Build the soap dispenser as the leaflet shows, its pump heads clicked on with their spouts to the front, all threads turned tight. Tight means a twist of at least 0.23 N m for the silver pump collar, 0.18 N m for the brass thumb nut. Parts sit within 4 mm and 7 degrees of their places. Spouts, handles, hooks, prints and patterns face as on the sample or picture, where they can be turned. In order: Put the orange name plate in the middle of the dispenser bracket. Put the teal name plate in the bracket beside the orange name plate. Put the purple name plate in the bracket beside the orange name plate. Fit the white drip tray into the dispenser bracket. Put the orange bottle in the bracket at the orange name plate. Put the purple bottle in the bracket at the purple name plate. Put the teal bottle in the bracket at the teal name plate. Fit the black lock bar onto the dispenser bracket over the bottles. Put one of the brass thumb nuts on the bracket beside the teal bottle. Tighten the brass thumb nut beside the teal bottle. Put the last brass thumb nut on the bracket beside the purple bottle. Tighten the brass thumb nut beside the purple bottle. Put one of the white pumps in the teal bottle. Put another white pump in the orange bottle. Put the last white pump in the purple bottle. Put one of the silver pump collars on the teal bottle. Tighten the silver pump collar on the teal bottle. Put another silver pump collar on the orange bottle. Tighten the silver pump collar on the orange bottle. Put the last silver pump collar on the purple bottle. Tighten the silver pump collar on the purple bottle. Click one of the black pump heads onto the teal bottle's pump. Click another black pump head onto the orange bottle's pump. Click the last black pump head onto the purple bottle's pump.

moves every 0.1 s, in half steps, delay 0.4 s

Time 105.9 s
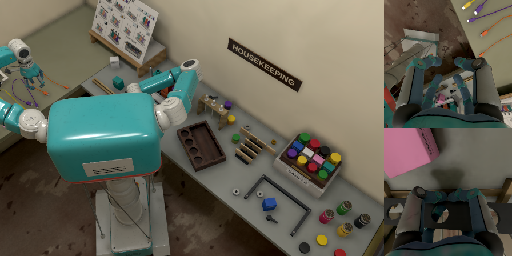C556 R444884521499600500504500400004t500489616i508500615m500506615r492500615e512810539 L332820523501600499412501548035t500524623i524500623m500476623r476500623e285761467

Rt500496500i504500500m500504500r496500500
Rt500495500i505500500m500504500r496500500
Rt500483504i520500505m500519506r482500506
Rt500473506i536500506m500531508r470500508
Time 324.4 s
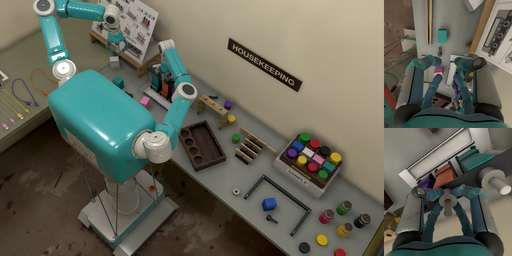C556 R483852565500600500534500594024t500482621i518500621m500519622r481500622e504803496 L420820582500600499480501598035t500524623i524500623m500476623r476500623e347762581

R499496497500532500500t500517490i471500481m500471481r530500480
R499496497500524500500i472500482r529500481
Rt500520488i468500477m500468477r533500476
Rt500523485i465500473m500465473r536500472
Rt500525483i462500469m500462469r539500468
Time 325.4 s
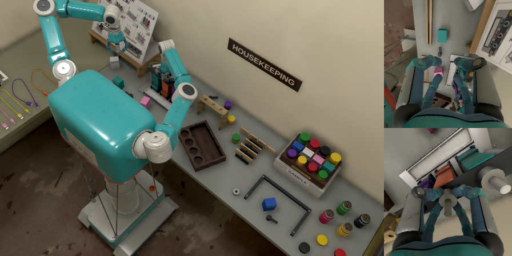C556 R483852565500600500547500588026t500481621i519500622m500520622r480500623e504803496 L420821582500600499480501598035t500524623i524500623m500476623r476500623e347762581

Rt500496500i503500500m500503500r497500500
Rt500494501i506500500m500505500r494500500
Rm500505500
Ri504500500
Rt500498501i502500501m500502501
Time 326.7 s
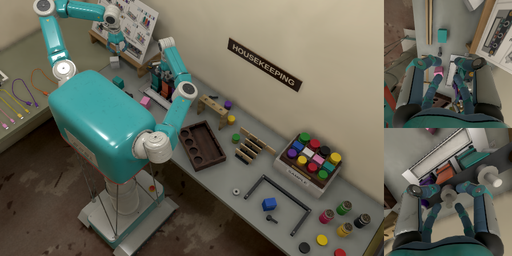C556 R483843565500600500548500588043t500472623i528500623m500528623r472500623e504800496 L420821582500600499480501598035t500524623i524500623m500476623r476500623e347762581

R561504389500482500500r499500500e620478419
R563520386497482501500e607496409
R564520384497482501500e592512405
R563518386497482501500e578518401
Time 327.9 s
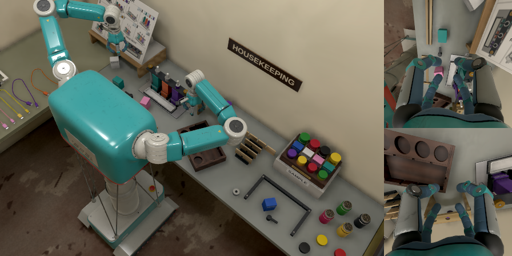C556 R519843501500600501514499599044t500471623i529500623m500529623r471500623e555797439 L420820582500600499480501598035t500524623i524500623m500476623r476500623e347762581

R561516389500482500500
R561516389498482499500
R562516392497482501500
R562516392499482502500
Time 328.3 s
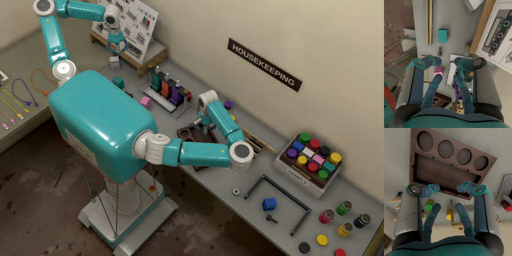C556 R535848474500600501499499600044t500471623i529500623m500529623r471500623e556793408 L420820582500600499480501598035t500524623i524500623m500476623r476500623e347762581

R562516392500482500500
R560516391500482500500
R560518391500482500500
R559530399500482500500
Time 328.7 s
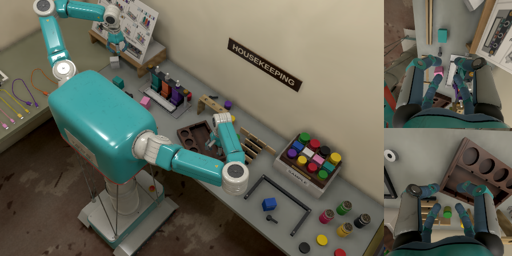C556 R549852449500600500485500599044t500471623i529500623m500529623r471500623e545779382 L420820582500600499480501598035t500524623i524500623m500476623r476500623e347762581

R552548411500482500500
R539566434500488500500
R524574460
R511564481
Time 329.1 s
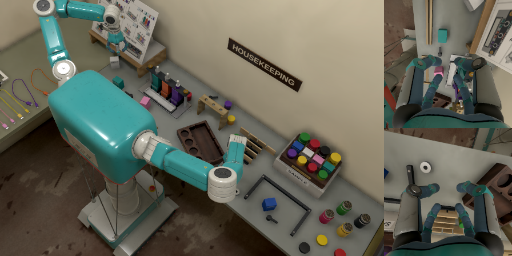C556 R562858426500600500472500596044t500471623i529500623m500529623r471500623e533765373 L420820582500600499480501598035t500524623i524500623m500476623r476500623e347762581

R503544493
R499522497
R500506500
hold
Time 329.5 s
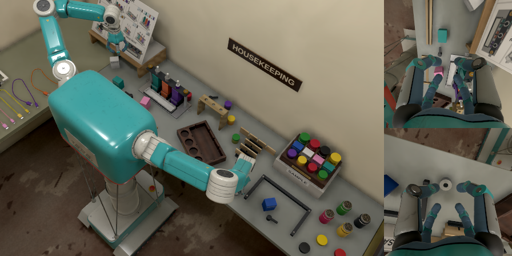C556 R567872418500600500469500595044t500471623i529500623m500529623r471500623e536770373 L420820582500600499480501598035t500524623i524500623m500476623r476500623e347762581

hold
hold
hold
hold
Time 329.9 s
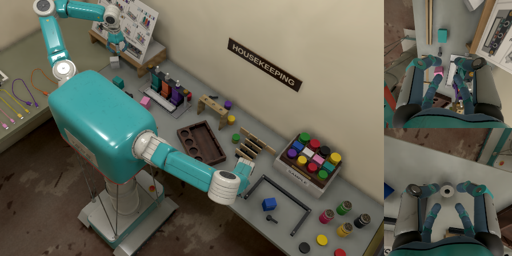C556 R567875418500600500469500595044t500471623i529500623m500529623r471500623e537772373 L420820582500600499480501598035t500524623i524500623m500476623r476500623e347762581

R499498502
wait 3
R502514501499498497500
R506532502
R504538502500498500500
R501532498
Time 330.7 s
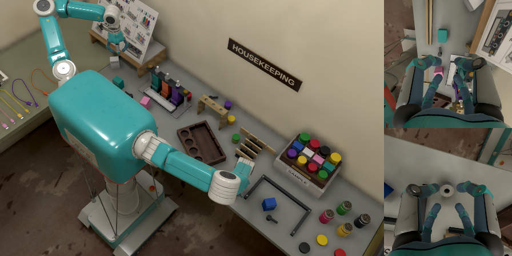C556 R567875418500600500469500595044t500471623i529500623m500529623r471500623e537772374 L420820582500600499480501598035t500524623i524500623m500476623r476500623e347762581

R499518497
hold
hold
R500498500t500504500i495500500m500495500r504500500
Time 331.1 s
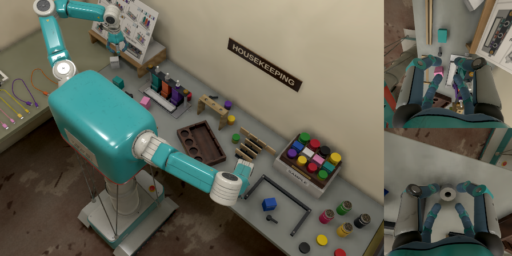C556 R568882418501600500467501594044t500471623i529500623m500529623r471500623e540778375 L420820582500600499480501598035t500524623i524500623m500476623r476500623e347762581

Rt500505500m500494500
Rt500505500i495500500r504500500
Rt500505500i494500500m500494500r504500500
Rt500505500i495500500m500494500r504500500
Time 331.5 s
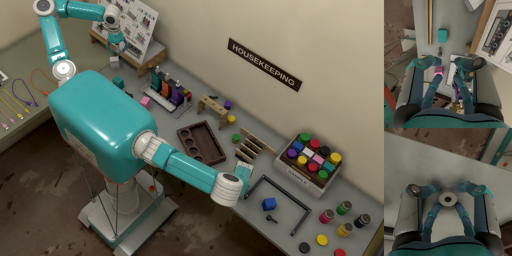C556 R567884418501600500467501594043t500472623i528500623m500528623r472500623e540779375 L420820582500600499480501598035t500524623i524500623m500476623r476500623e347762581

Rt500505500i494500500m500494500r504500500
Rt500505500i494500500m500494500r505500500
Rt500500499i499500499m500499499r505500500
Rt500502499i497500499m500496498r501500500
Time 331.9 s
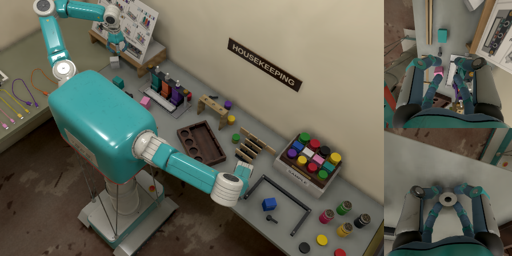C556 R568884418501600500467501594030t500478623i522500623m500521624r477500623e540779375 L420820582500600499480501598035t500524623i524500623m500476623r476500623e347762581

Rt500514493i480500489m500479489r517500491
Rt500526485i465500476m500464476r532500478
Rt500529482i462500471m500461470r536500473
Rt500526484i465500475m500464474r532500477
Rt500523486i468500479m500467478r529500481
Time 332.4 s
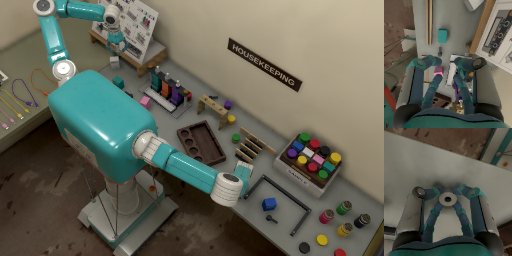C556 R568884418501600500467501594026t500480623i520500623m500520624r480500623e540779375 L420820582500600499480501598035t500524623i524500623m500476623r476500623e347762581

hold
hold
R498484499
R498464499
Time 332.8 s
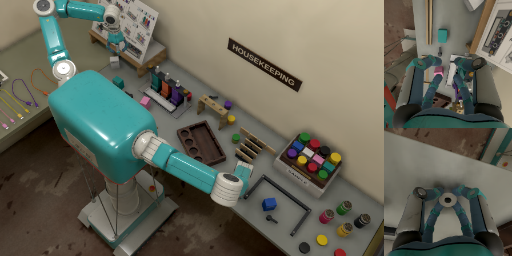C556 R568884418501600500467501594024t500481623i519500623m500519623r481500622e540779375 L420820582500600499480501598035t500524623i524500623m500476623r476500623e347762581

R497442503
R494424508500498500500
R484408526500492500500
R473398547500480500500
R459412569500456500500
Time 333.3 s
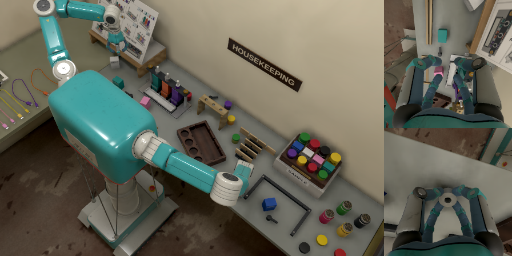C556 R567879418501600500467501594024t500481623i519500623m500519623r481500622e538774374 L420820582500600499480501598035t500524623i524500623m500476623r476500623e347762581

R450434590499432502500t500526484i465500475m500463473r533500477
R445454601499426502500t500525485i466500476m500464475r532500478
R446468605500432500500t500523487i468500479m500467478r529500481
R441472610500432500500e564574563
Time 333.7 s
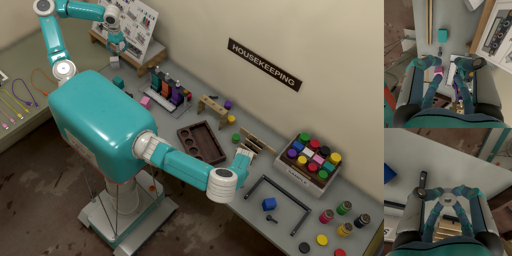C556 R563859427502600500456501590024t500481623i519500623m500519623r481500622e534765373 L420820582500600499480501598035t500524623i524500623m500476623r476500623e347762581

R442472608500434500500
R442472608500434500500
R442472608500432500500
R443470611500432500500
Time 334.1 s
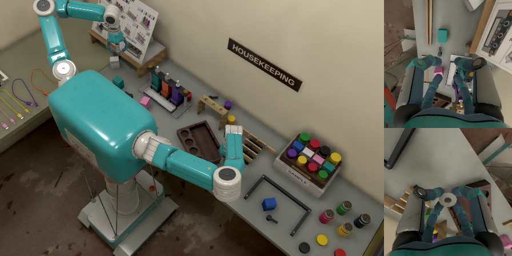C556 R549849453501600500413501549024t500481623i519500623m500519623r481500622e545779382 L420820582500600499480501598035t500524623i524500623m500476623r476500623e347762581

R441472610500434500500
R440472609500434500500
R440472607500434500500
R441472610502432501500e485500631
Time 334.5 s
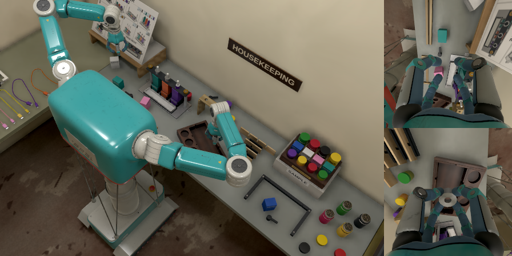C556 R537843477501600500400501499024t500481623i519500623m500519623r481500622e556792408 L420820582500600499480501598035t500524623i524500623m500476623r476500623e347762581

R441472610501432503500e472476625
R440470609499434502500e465466616
R440470607502434501500t500525485i466500477m501465476r531500479e452472615
R440472607502432501500t500527482i463500473m501462471r534500475e445480607
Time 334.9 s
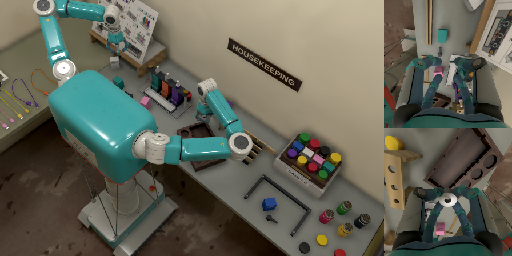C556 R525838499501600500411500455024t500481623i519500623m500519623r481500622e556795438 L420820582500600499480501598035t500524623i524500623m500476623r476500623e347762581

R441468610502432501500t500525485i466500477m501465475r531500479
R440472609502432501500t500527482i463500473m501462471r534500475
R440478607503434499500t500530479i461500468m501459466r537500470
R451508588503444499500t500531478i459500466m501458464r539500468
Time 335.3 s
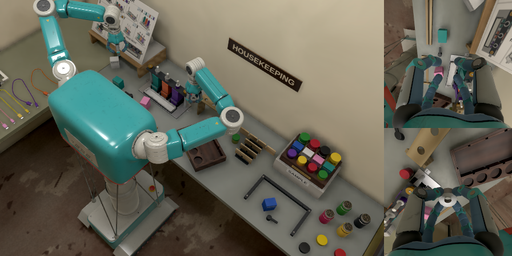C556 R512832524499600500444500417024t500481623i519500623m500519623r481500622e545789464 L420821582500600499480501598035t500524623i524500623m500476623r476500623e347762581

R466536564502460501500m501458464
R483544534502478501500m501458464
R495536511t500529481i462500470m501460468r536500472
R500520500t500526483i465500474m501463472r533500476
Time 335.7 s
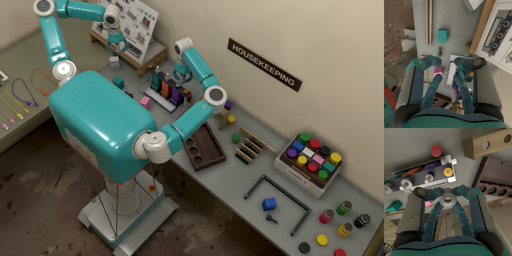C556 R498829549500600500496500400024t500481623i518500623m500519623r481500622e528786484 L420820582500600499480501598035t500524623i524500623m500476623r476500623e347763581

Rt500523486i468500479m501467477r529500481
hold
Rm501467478
hold
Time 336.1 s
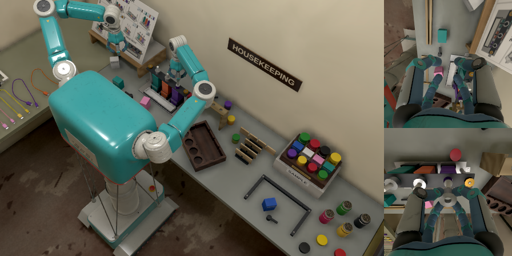C556 R496837554499600500506500400024t500481623i518500623m500519623r481500622e524790487 L420821582500600499480501598035t500524623i524500623m500476623r476500623e347763581

hold
R499498497
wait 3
R499500497
R499504497
R499506497
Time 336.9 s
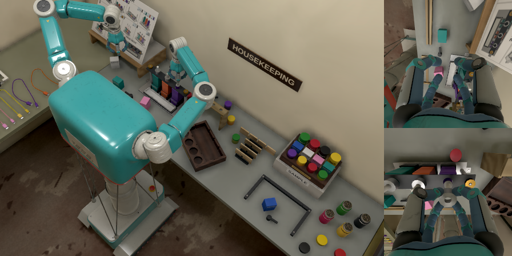C556 R496837554499600501505501400024t500481623i519500623m500519623r481500622e524791487 L420821582500600499480501598035t500524623i524500623m500476623r476500623e347763581

R498508499
R498508499
R498508499
R498508499m501467477
R498508499m501467477
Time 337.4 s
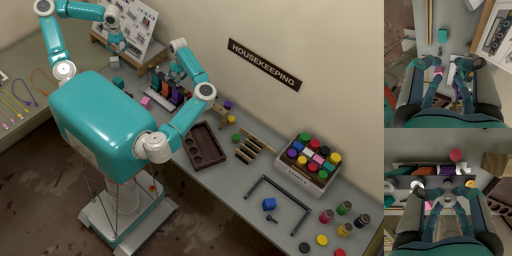C556 R496839554499600501505501400024t500481623i519500623m500519623r481500622e524792487 L420820582500600499480501598035t500524623i524500623m500476623r476500623e347763581

R499508497m501467477
R499508497m501467477
R499508497m501467477
R498510499m501467477
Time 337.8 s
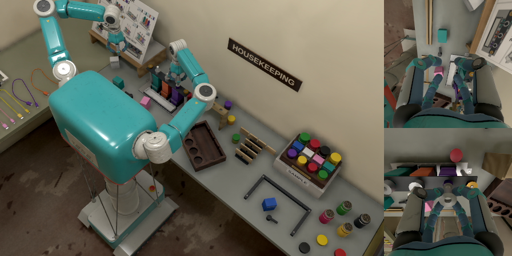C556 R496841554499600501505501400024t500481623i519500623m500519623r481500622e524793487 L420820582500600499480501598035t500524623i524500623m500476623r476500623e347763581

R498510499m501467477
R500508500m501467477
R498508499m501467477
R499508497m501467477
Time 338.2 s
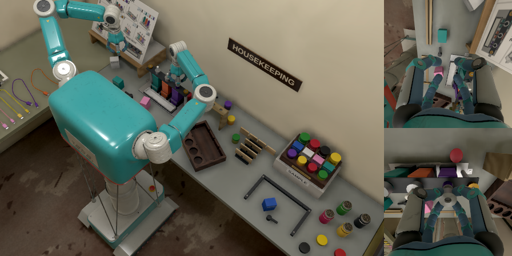C556 R496844554499600501505501400024t500481623i519500623m500519623r481500622e524795486 L420820582500600499480501598035t500524623i524500623m500476623r476500623e347763581

R499508497m502467477
R498508499m502467477
R498508499m502467477
R498508499m502467478e497500501
